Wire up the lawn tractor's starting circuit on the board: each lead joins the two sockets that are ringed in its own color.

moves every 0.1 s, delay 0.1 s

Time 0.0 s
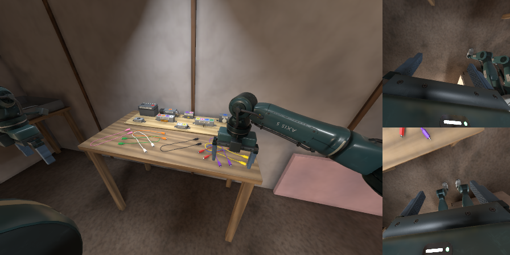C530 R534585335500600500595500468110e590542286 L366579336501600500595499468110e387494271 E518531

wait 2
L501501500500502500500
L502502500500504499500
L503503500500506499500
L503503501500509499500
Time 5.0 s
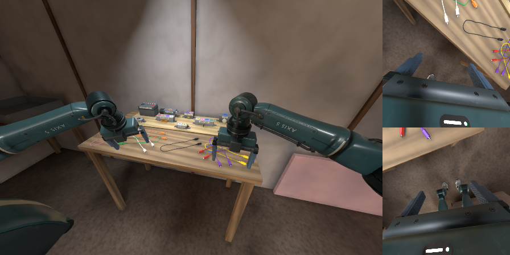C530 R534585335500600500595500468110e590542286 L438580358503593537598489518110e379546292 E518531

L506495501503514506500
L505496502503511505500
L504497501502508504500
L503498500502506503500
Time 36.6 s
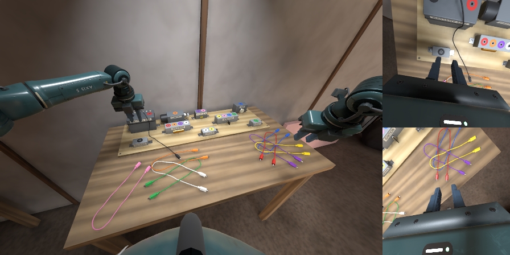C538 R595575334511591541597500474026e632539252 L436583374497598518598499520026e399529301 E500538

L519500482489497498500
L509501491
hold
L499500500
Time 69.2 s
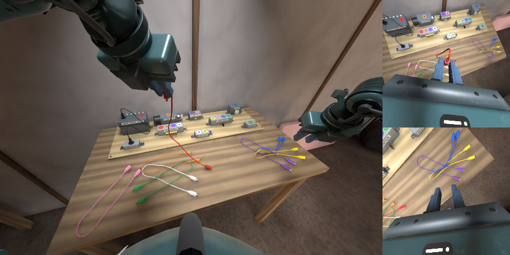C538 R595575334511591541597500474026e632539252 L483528325517578560596500473013e401502291 E500538

L488550517500497500500
L485544525500497501500
L481537532501497500500
L477528539501497500500
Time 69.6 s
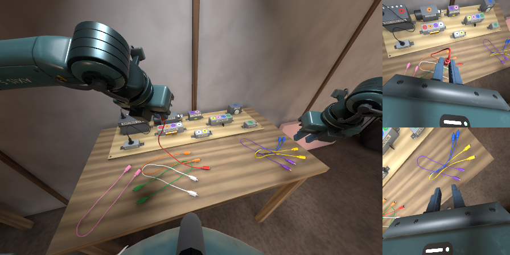C538 R595575334511591541597500474026e632539252 L476550334513578561598500479013e396513293 E500538

L475520543501497500500
L474514546500496500500e492512497
L473510547501496500500e495509498
L473508547501497500500e497509500
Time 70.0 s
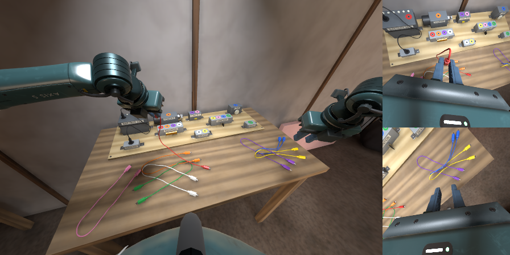C538 R595575334511591541597500474026e632539252 L466559353510578562599500484013e391521292 E500538

L473508547501497500500e500510503
L473509548501496500500e503508505
L474509548501496500500
L474508547501497500500
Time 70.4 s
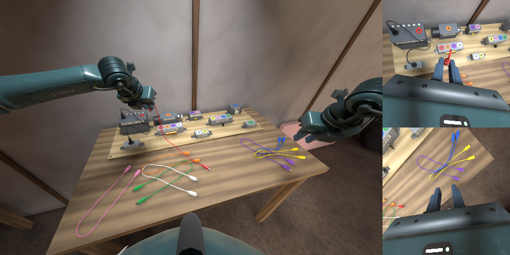C538 R595575334511591541597500474026e632539252 L454563373507578563599500489013e390525293 E500538

L474508547501497501500
L474508547501497500500
L475508547501497500500
L474509547501496500500
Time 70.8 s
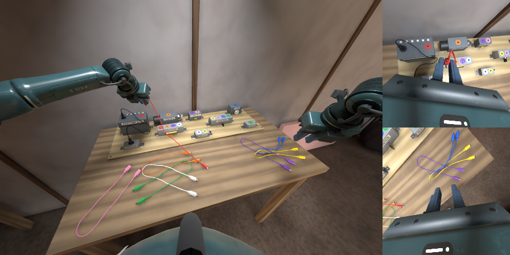C538 R595575334511591541597500474026e632539252 L444566390505578563600500493013e395528298 E500538

L474513544501496500500
L475524535501497500500
L477534524501497500500
L482536512
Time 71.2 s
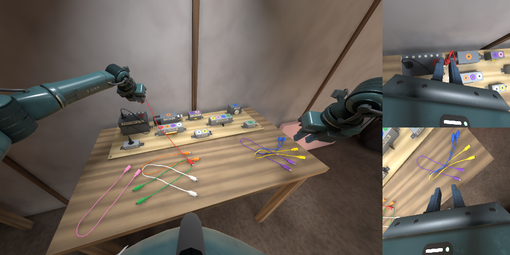C538 R595575334511591541597500474026e632539252 L432575410501577563600500498013e404533304 E500538

L488531503
L492523500
L495516500
L498509500
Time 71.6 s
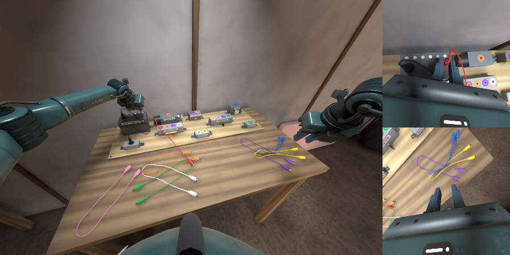C538 R595575334511591541597500474026e632539252 L427587412500577564600500499013e405540305 E500538

L499505499
hold
L500501500
hold
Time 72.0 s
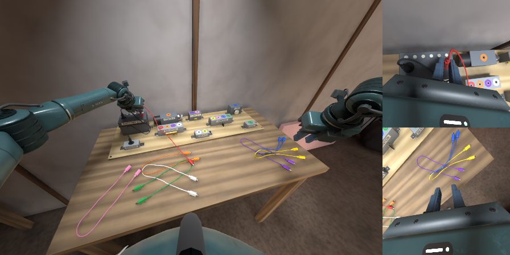C538 R595575334511591541597500474026e632539252 L426589411500577564600500499013e404541305 E500538

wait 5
L501499500
hold
hold
hold
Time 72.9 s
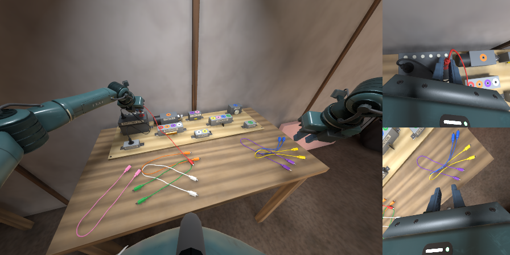C538 R595575334511591541597500474026e632539252 L426589412501577564600500499013e404541305 E500538

L500502500
L502503500501500500500
L502505500
L501505500501500500500
L501505500
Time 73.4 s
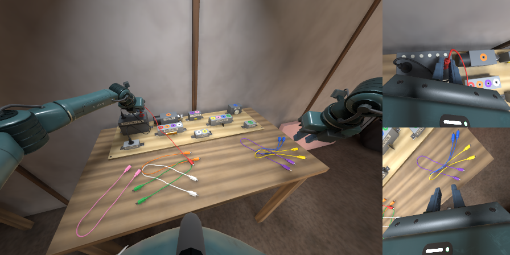C538 R595575334511591541597500474026e632539252 L427591412500576565600500499013e404542305 E500538

L501504500
L500504500
L499505500
L500506500
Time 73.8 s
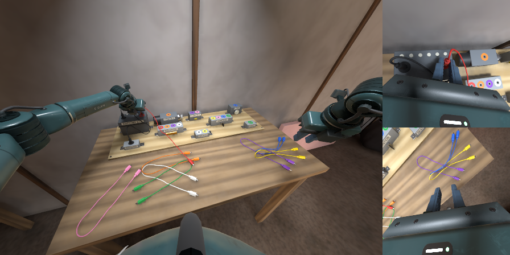C538 R595575334511591541597500474026e632539252 L427592412501576565600500499013e404543305 E500538

L500506499
L500508499
L500510499
L500513499
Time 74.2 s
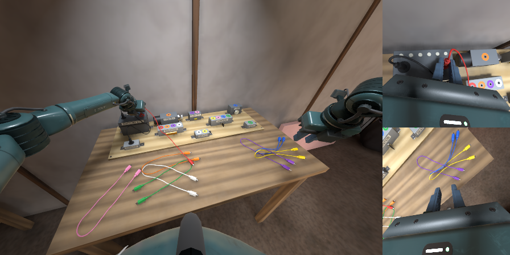C538 R595575334511591541597500474026e632539252 L427593412500575566600500499013e404544305 E500538

L501514499
L501514499
L501516498498500500500
L501518498
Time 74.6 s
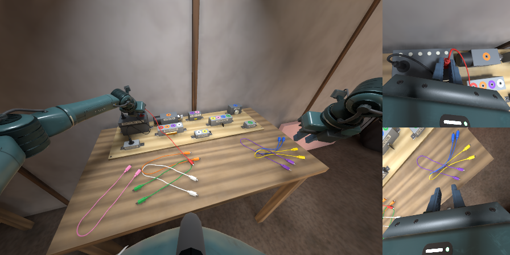C537 R595575334511591541597500474026e632539252 L427595412500575567600500500013e404544305 E500538

L501517498
L501520498
L501522498
L501525498
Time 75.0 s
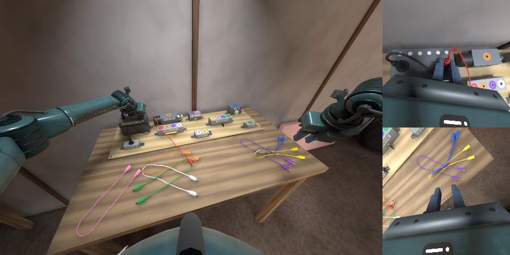C537 R595575334511591541597500474026e632539253 L427595412500574568600500500013e403545305 E500538

L501527497
L501530497
L499503503499500500500
hold
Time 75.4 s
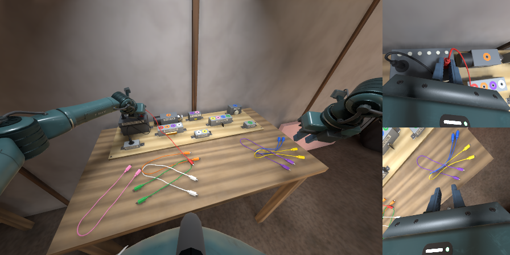C537 R595575335511590541597500474026e632539253 L426595412500572569600500500013e403545305 E500538

hold
hold
hold
hold
L500500502
